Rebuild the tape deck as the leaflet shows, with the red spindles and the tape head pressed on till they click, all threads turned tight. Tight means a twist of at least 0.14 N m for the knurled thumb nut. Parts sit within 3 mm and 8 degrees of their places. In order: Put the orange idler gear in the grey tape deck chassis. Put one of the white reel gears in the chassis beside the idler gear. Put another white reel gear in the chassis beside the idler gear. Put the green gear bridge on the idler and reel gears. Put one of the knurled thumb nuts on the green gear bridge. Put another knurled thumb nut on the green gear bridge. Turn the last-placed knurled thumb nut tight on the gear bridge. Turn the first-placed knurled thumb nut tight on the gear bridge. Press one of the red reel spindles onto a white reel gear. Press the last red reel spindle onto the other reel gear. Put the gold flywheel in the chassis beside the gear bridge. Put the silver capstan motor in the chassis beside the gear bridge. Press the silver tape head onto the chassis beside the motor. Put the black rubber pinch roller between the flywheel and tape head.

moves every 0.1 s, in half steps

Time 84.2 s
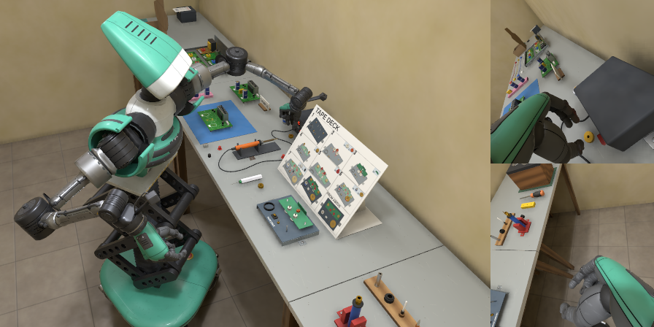C537 R464723459554561558529551419015t515526624i515568625m507544574r490541566l478539559e361722483 L559756666500600500531500405026t515474624i524433626m507433625r490460566l478460560e498694688

Le498514502
hold
hold
hold
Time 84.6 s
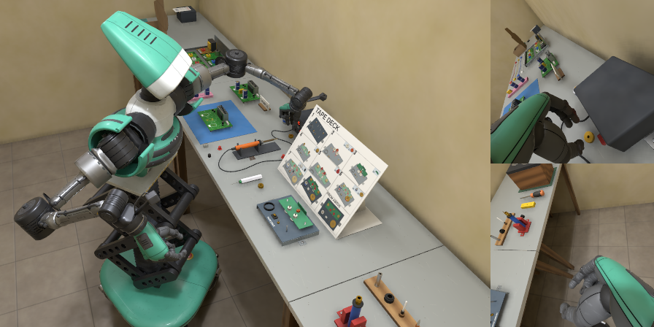C537 R464723459554561558529551419015t515526624i515568625m507544574r490541566l478539559e361722483 L558756666500600500531500405026t515474624i524433626m507433625r490460566l478460560e497696688

L502520500
L502540498
L502552498
L502548500
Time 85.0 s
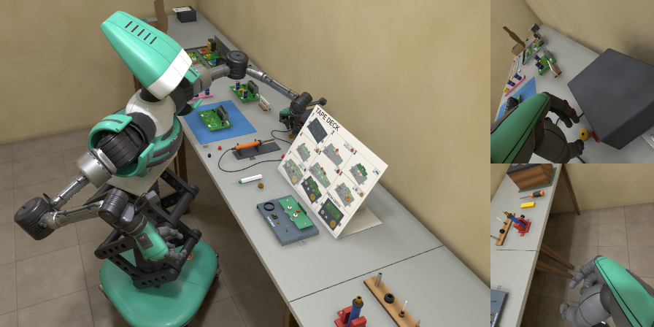C537 R464723459554561558529551419015t515526624i515568625m507544574r490541566l478539559e361722483 L559762666500600500531500405026t515474624i524433626m507433625r490460566l478460560e498698687

L500538500
L500526500
L500518500
L500512500
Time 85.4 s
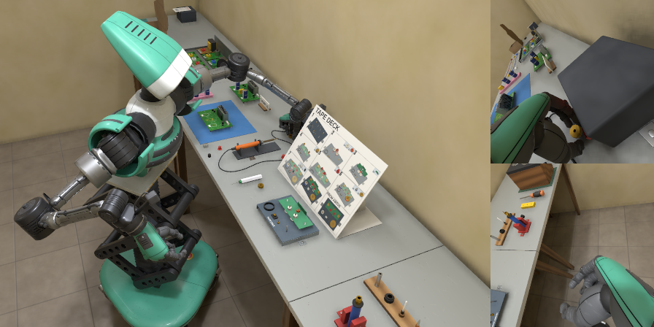C537 R464723459554561558529551419015t515526624i515568625m507544574r490541566l478539559e361722483 L559769666500600500531500405026t515474624i524433626m507433625r490460566l478460560e499700686

hold
hold
hold
L500500502t500495500i500506500m500505500
hold
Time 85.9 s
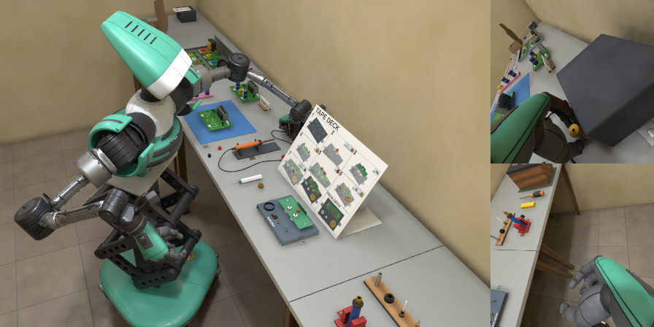C537 R464723459554561558529551419015t515526624i515568625m507544574r490541566l478539559e361722483 L559769666500600500531500405022t515472624i524436626m507435626r490460566l478460560e499700686

Lt500495500i500506500m500505500
Lt500495500i500506500m500506500
Lt501500500i500506500m500506500
L498498502t500498499i499502499m500501499
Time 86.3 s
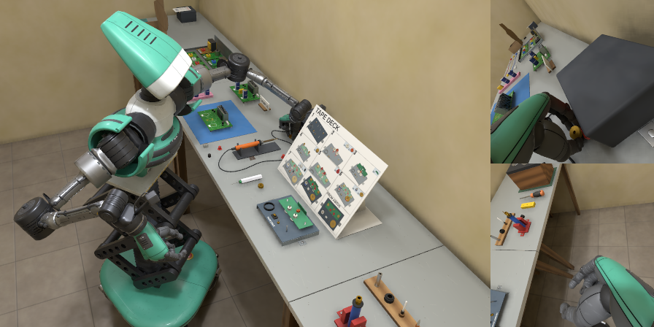C537 R464723459554561558529551419015t515526624i515568625m507544574r490541566l478539559e361722483 L559769666500600500531500405015t515471625i524442626m507440626r490460566l478460560e499700686

L500494500t501493498i499502498m499502498r500500499l501500499
L500488500t501487497i499502498m499502498r500500497l501500497
L500476498t501490498
L500462500t500494498m500502499r500500497
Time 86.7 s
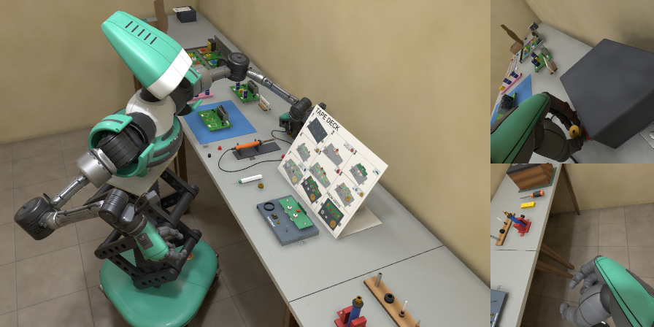C537 R464723459554561558529551419015t515526624i515568625m507544574r490541566l478539559e361722483 L559767666500600500531500405014t515469624i524440625m506439625r490460563l479460557e499699687

L502448500m500503499r500500497l500500498
L500442500l500500498
L500460500t500494499r500499497l500500498
L500482500
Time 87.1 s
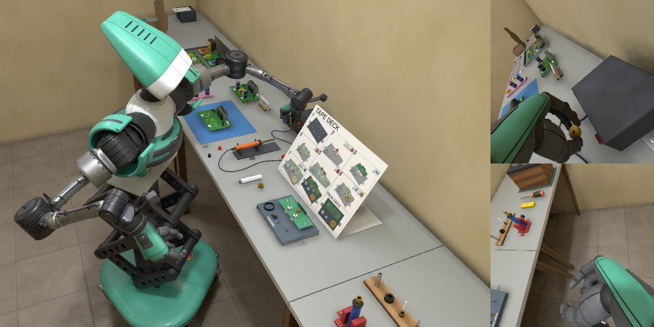C537 R464723459554561558529551419015t515526624i515568625m507544574r490541566l478539559e361722483 L559757666500600500531500405015t515469624i524440625m506439625r490460560l479460555e498697688

Ll500499498
hold
Lr499499499
hold
L498484498500502500500
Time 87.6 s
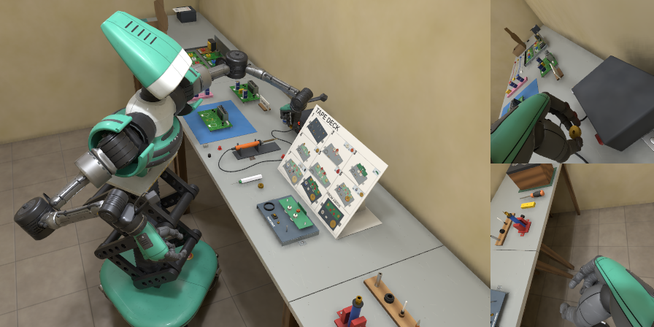C537 R464723459554561558529551419015t515526624i515568625m507544574r490541566l478539559e361722483 L559756666500600500531500405015t514469624i524440625m506439625r490459559l478459553e498697688

L496458496500508500500e493474507
L483434491500516500500e485454513
Re502504500 L462428483500524500500e472444521
Re502502500 L439438473500530502500e460450528
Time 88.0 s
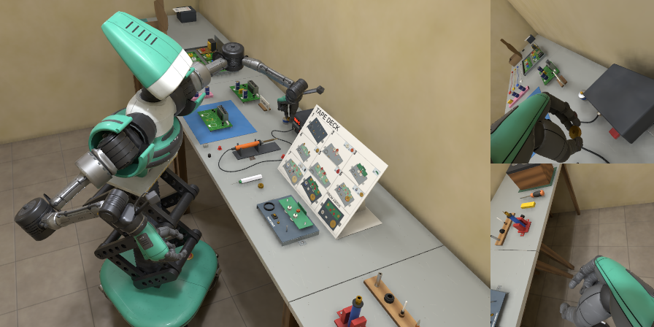C537 R464723459554561558529551419015t515526624i515568625m507544574r490541566l478539559e361723482 L554744663500600500518500402015t514469624i524440625m506439625r490459559l478459553e494690690

Re502500500 L418458461500534502500t501493498m500504498e454462530
L409480450498538502500t501492498i499504499r500499499e458476526
L420492431498540502500t501491497r500499498l500499499e479490514
L436498417500540502500t501491498l500499498e505490493
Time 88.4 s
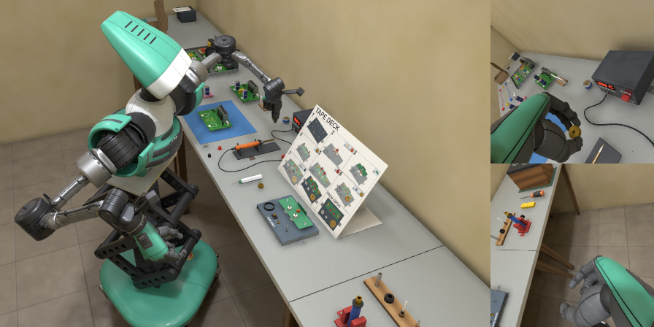C537 R463723460554561558529551419015t515526624i515568625m507544574r490541566l478539559e361723483 L537740652500600500491500400014t515469624i524440625m506439625r490458557l478459552e487684695

L457500405500540502500r500499498e530484473
L475500396500540500500
L488498391498542500500
L498500390498542500500
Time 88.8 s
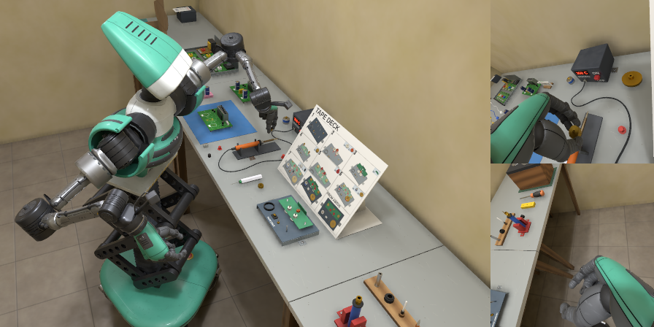C537 R464723459554561558529551419015t515526624i515568625m507544574r490541566l478539559e361723482 L532740631500600501463501407014t515469624i524440625m506439625r490457556l478458551e495679688

L504500389498542502500
L510500387498540502500e549460417
L516500382498540500500e544464412
L517498380498540500500e540472410
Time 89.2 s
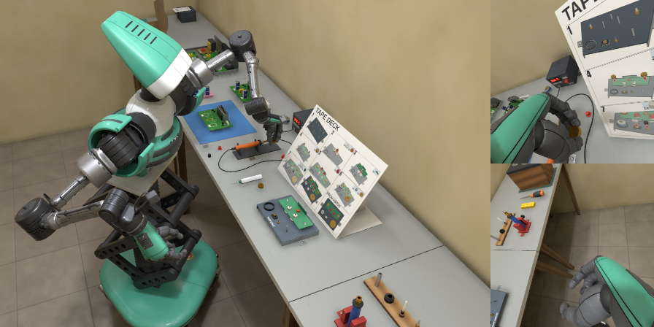C537 R464723459554561558529551419015t515526624i515568625m507544574r490541566l478539559e361723483 L534740609500600501439501421014t515469624i524440625m506439625r490457556l478458551e504670671

L519500378498540500500e536484410
L521498378498538500500e530486409
L521502378498536500500e526494409
L521500378498534498500e520498410
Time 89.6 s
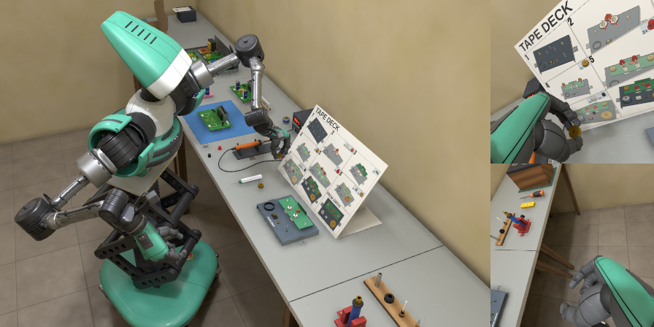C537 R464723459554561558529551419015t515526624i515568625m507544574r490541566l478539559e361723483 L538740585500600501421501439014t515469624i524440625m506439625r490457556l478458551e511667652

L523500377496530498500e516504408
L521504378498526500500e512508407
L519516380498524500500
L516536392498522500500
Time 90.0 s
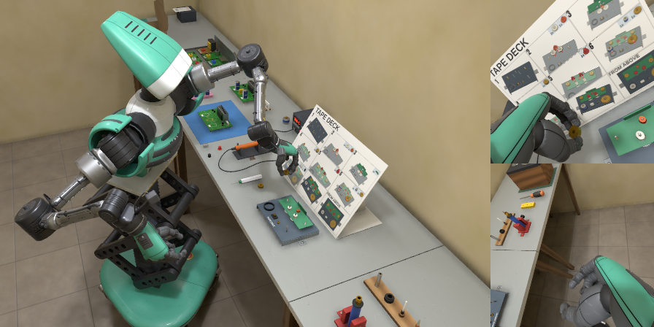C537 R464723459554561558529551419015t515526624i515568625m507544574r490541566l478539559e361723483 L543742562500600502411500454014t515469624i524440625m506439625r490457556l478458551e514669633

L513560419496516498500
L508574449496512498500
L502570474e505532469
L499552488498504500500
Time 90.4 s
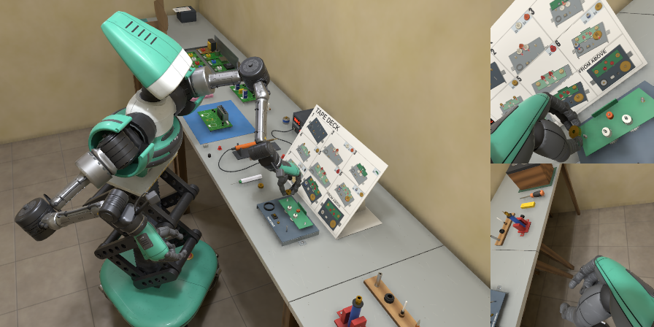C537 R464723459554561558529551419015t515526624i515568625m507544574r490541566l478539559e361723483 L544756553500600501408500460014t515469624i524440625m506439625r490457556l478458551e515676622

L500528496t500492498
hold
hold
hold
L498502498
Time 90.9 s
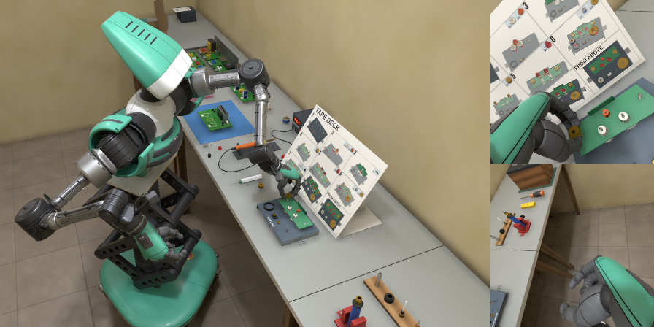C537 R464723459554561558529551419015t515526624i515568625m507544574r490541566l478539559e361723483 L544758552500600500408500461014t514469624i524440625m506438625r490457556l478458551e515678621

L496506498
L496508498
L498510500e505514506
L500508500e507522505
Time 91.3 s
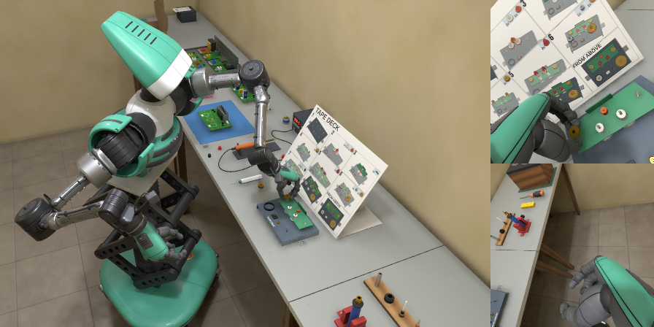C537 R464723459554561558529551419015t515526624i515568625m507544574r490541566l478539559e361723482 L544760552500600500408500461014t514469624i524440625m506438625r490457556l478458551e516680621

L500506500e507522505
L500506500
hold
hold
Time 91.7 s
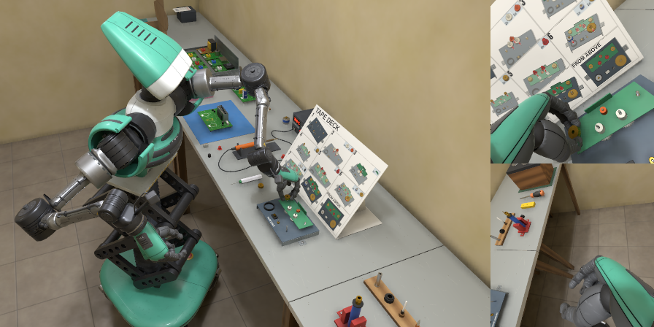C537 R463723459554561558529551419015t515526624i515568625m507544574r490541566l478539559e361723482 L544760552500600500408500461014t514469624i524441625m506439625r490457556l478458551e516682622

hold
L500506500
L500508500
hold
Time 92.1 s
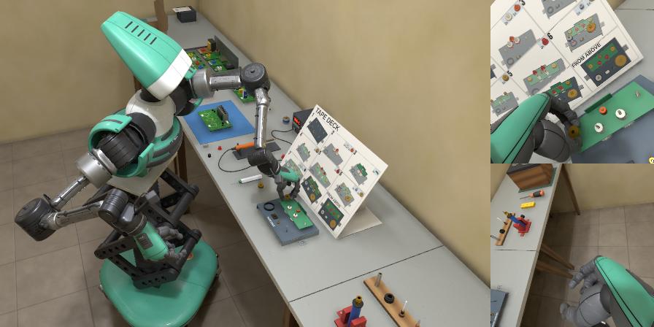C537 R463723459554561558529551419015t515526624i515568625m507544574r490541566l478539559e361723482 L544760552500600500408500461014t514469624i524441625m506439625r490457556l478458551e516682622

L500508500
hold
hold
hold
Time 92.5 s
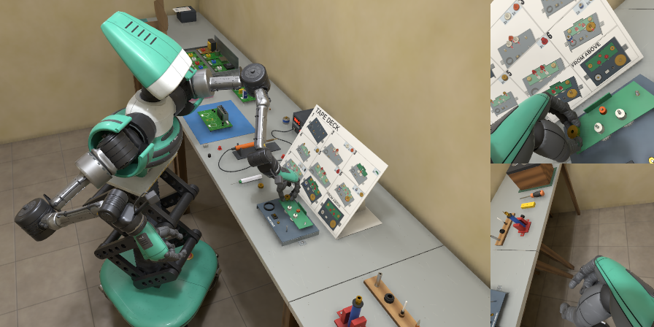C537 R463723459554561558529551419015t515526624i515568625m507544574r490541566l478539559e361723482 L544761552500600500408500461014t514469624i524441625m506439625r490457556l478458551e517683622

L500500500
L500498500
L500496500
hold
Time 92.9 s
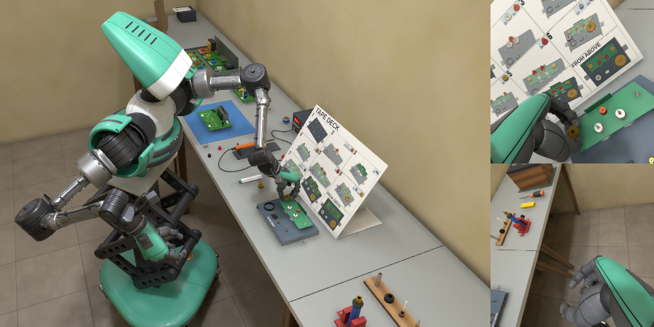C537 R464723459554561558529551419015t515526624i515568625m507544574r490541566l478539559e361723482 L544760552500600500408500461014t514469624i524441625m506439625r490457556l478458551e516682622

hold
hold
L500498502
L500498504
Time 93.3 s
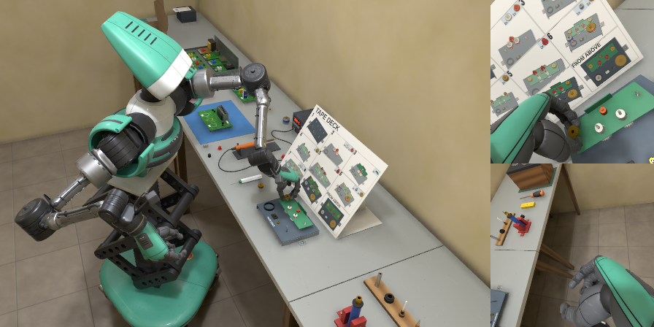C537 R464723459554561558529551419015t515526624i515568625m507544574r490541566l478539559e361723482 L544760552500600500408500461014t514469624i524441625m506439625r490457556l478458551e516682622

hold
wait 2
L502500500
hold
L500504500
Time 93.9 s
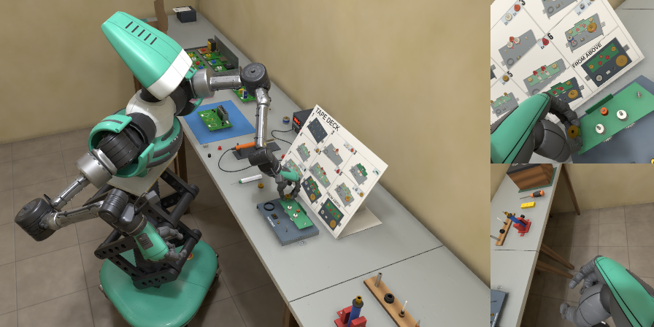C537 R464723459554561558529551419015t515526624i515568625m507544574r490541566l478539559e361723482 L544760552500600500408500461014t514469624i524441625m506439625r490457556l478458551e517682622

L500504500
L500506500
L500506500
Lt501491497m500503499
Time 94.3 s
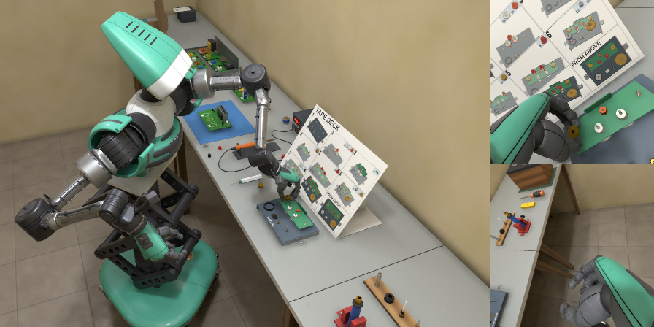C537 R464723459554561558529551419015t515526624i515568625m507544574r490541566l478539559e361723482 L544761552500600500408500461014t514469624i524441625m506439625r490457556l478458551e517683622

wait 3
L500500500
L500502500
hold
L500502500
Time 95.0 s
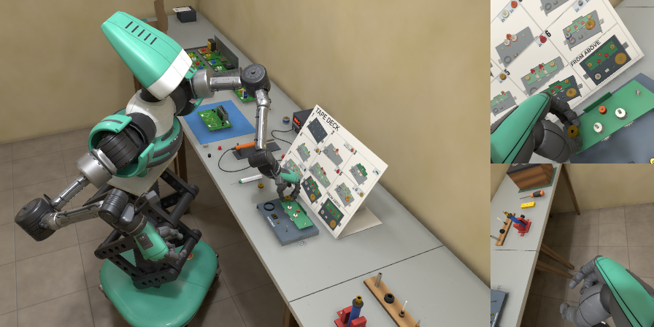C537 R463723459554561558529551419015t515526624i515568625m507544574r490541566l478539559e361723482 L544762552500600500408500461014t514469624i524441625m506438625r490457556l478458551e517683622

hold
hold
hold
Rt499496501i500506501m499500504
Rt499484502i500517502m499501520
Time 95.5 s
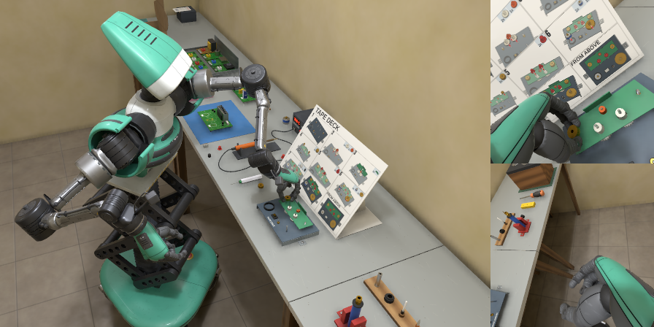C537 R464723459554561558529551419016t515525624i515569625m507543575r490541566l478539559e361723482 L544762552500600500408500461014t514468624i524441625m506438625r490457556l478458551e517683622

Rt499472501i503528501m497528544
Rt500468498i506530498m499552545
Rt501476497i506521497m500558528
Ri506510498m502536507
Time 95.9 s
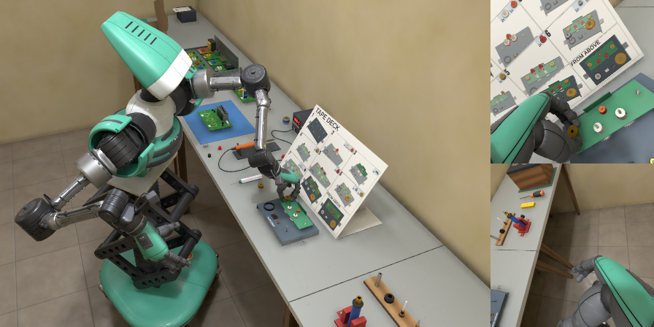C537 R463723459554561558529551419095t515490624i521604625m505596626r490541566l478539559e361723482 L544762552500600500408500461014t514468624i524441625m506438625r490457556l478458551e517683622

Rm502518500
hold
R504500502t500502501i501495501m501496500 Lt501494498i499503499m500503499
R519502512498496498500t500508501i500490501m500488500 Lt500498500i500501500m500501500
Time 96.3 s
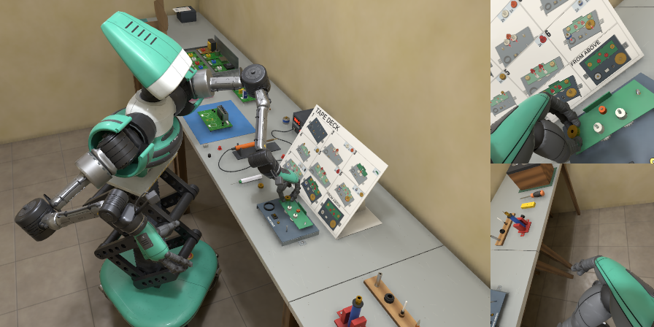C537 R464723460554561558529551419096t515488623i524604625m506605625r490541566l478539559e361723482 L544762552500600500408500461014t514469624i524441625m506438625r490457556l478458551e517683622

R539504527493494495500t500513502i500486501m500488500 Lt500501500i500499500m500499500
R560508541489490491500t500514501i500489500m500488500 L500500500t500501500i500499500
R575510550485486489500i500489500m500488500 L500496500t500502500i500498500m500498500
R585510557481482488500i500489500m500488500 L500476500t500502500i500497500m500497500
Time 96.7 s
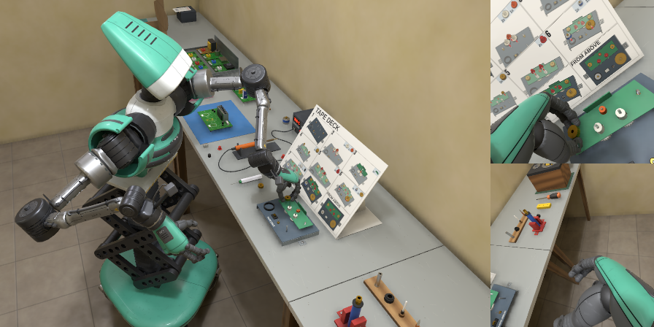C537 R477725468553562558539542418067t515504626i524587626m506586625r490541566l478539559e364720479 L544761552500600500408500461018t514471624i524439625m506436625r490457556l478458551e517683622

R592510562477480486500t500503498i500489500m500488500e535472461 L500452502498498500500t500506500i500492500m500494500r500501501l500501501
R594510564474478484500t500508499i500489500m500488500e546466456 L501428508496492500500t501506500i500491500m500494500r500500503l500500503
R592510562473476484500t500510500i500489500m500490500e554458453 L498414520492484501500t501504500r500501504l500501503
R586512563473476486500t500512500i500494500m500495500 L494418545488476501500i500497500r500502507l501502506
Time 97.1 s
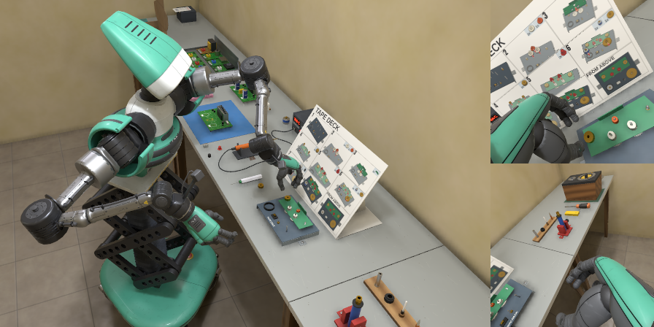C537 R493727479550567555554525420048t515511624i524574626m506573625r490541566l478539559e373713470 L544749554500600497410499456031t514476624i524430625m506430625r490458559l478459553e516677626

R582508561473476488500t500511500i500496500m500497500 L492428573482470500500
R576508564471476491500t499500500i500498500 L490450593478468502500r500501505l500500503e493480607
R570508566471474491500t500503499i500496499m500496499r500500499 L489466605476468504500r500500502l500500502e487490620
R563510571471474493500t500503500i500499500m500499500r500500501 L488480610474470504500r500500502e477500629
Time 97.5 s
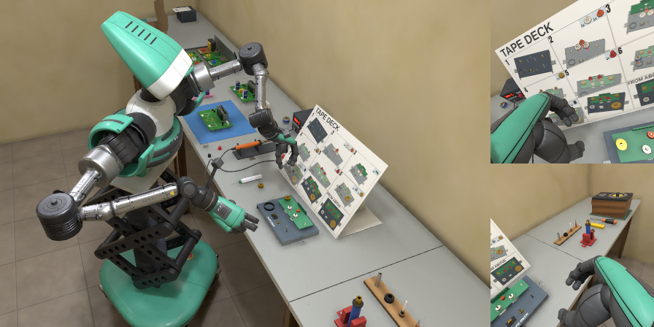C537 R511730494545575549571504430036t515518624i524569625m506569625r490541565l478539559e388700461 L542737573502598481423489437031t515476624i524430625m506430625r490460565l478460558e514673646

R557510571473474492500i500499500m500499500r500499500l501500500 L486484612472472504500
R551506574473472492500t500509499i499497499m500497499r500500498l501500499 L486484616470476507500l501500501
R543510576473472494500t500501500i500501500m500501500r499500500l501500500 L487486620470478507500
R537508581474472496500t500501500r500500501 L486484618470482507500
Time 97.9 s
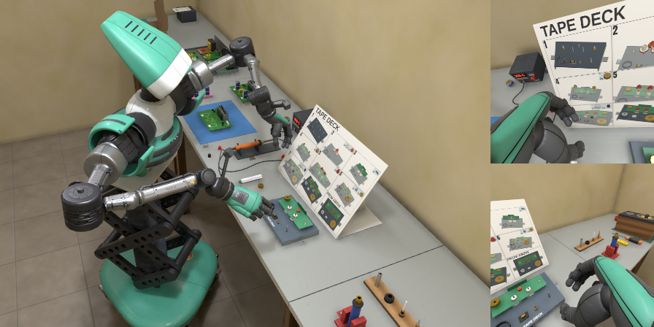C537 R519732507540581543582490443027t515525624i523567625m506568624r490540565l479539559e405689459 L540733593503593463434475429031t515476624i524430625m506430625r490460566l479461559e505678676

R531508582474472498500l500500501 L486484616468486505500
R525508582474472500500 L486484616468492503500
R520506585474470500500 L486484618470496501500
R512506585474470500500 L486484618472498499500
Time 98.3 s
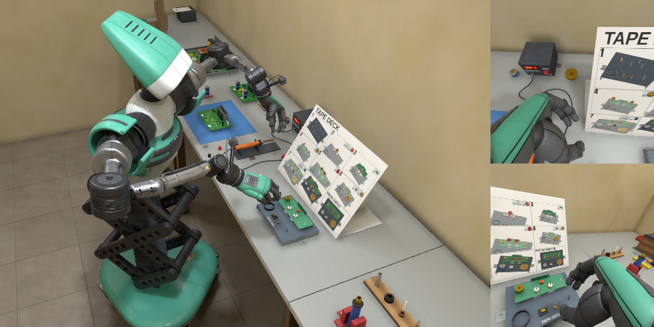C537 R525734524532588535591481464032t515523624i524570625m506570625r490540566l479539559e423682461 L537730616505583444439458433031t515476624i524430625m506430625r490460566l479461560e480693701

R508508586476470502500 L486484618472502499500e360596549
R502508588478470504500e573464534 L488484616473504494500
R498508589476470506500e572460540 L490486613475508492500
R496506591476468506500e573462548 L490486611479510490500
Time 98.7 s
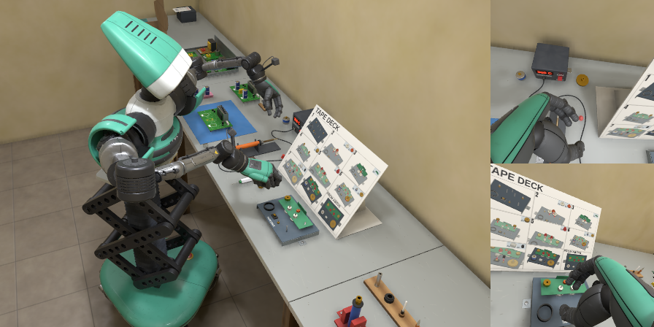C537 R525736544522595523598480491032t515523624i524570625m506570625r490540566l479539560e438675468 L535726642506569427434448445031t515476624i524430625m506430625r490460566l479461560e452712707

R496510593479468508500e571462554 L489488605481510488500
R497508597481468508500e570460562 L494488587485508487500
R495512597481470510500 L496492567491506491500
R493522601481468510500 L497494536495504494500
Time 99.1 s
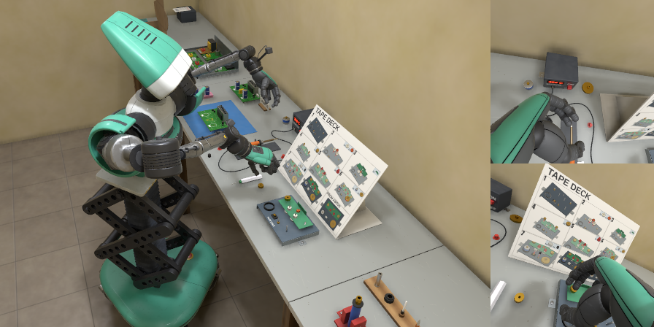C537 R523739564511599512598487516032t515523624i524570625m506570625r490540566l479539560e453668481 L533723658507561421428449454031t515476624i524430625m506430625r490460566l479461560e439722705

R493536597481468512500 L499498514
R495556579483472512500e563502573
R497568556487476511500e554518561 L500500498
R499566532491482507500e538522541
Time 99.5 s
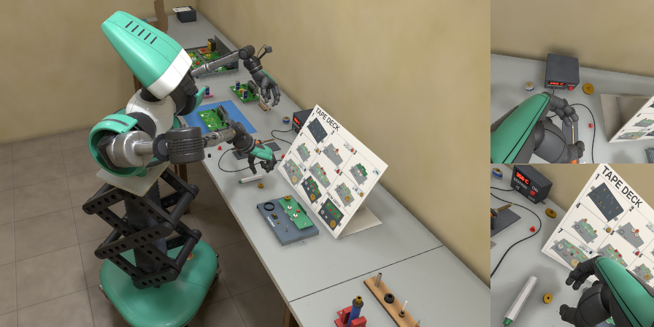C537 R522749578503600503594497534032t515523624i524570625m506570625r490540566l479539560e466668495 L533723659507560421427449455031t515476624i524430625m506430625r490460566l479461560e438722704

R499556514494488505500
R500532504496494502500
hold
hold
